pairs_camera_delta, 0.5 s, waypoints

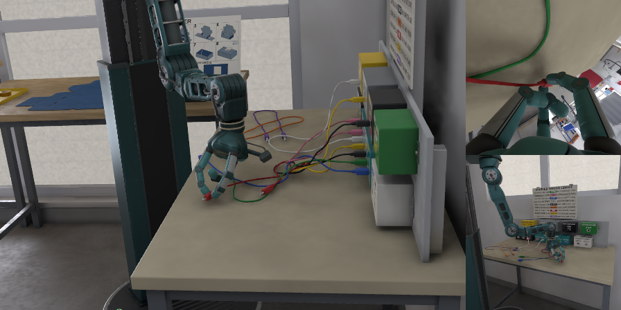R -46 87 1375, -31 92 -24, -48 -37 -79, 21, tips 0 29 105, 12 7 150, -11 6 150. Base. Camera 554, -7 -94 -33

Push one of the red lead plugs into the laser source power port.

position x=+36 y=-60 z=+64 rotation rx=-2.3 ry=-28.4 rz=-9.7 grip=-15 thumb thumb_x=+0 thumb_y=+0 thumb_z=+0 index index_x=-17 index_y=-10 index_z=-12 middle middle_x=+17 middle_y=-9 middle_z=-12 | base forward=+0 left=+0 turn_left=+0.0
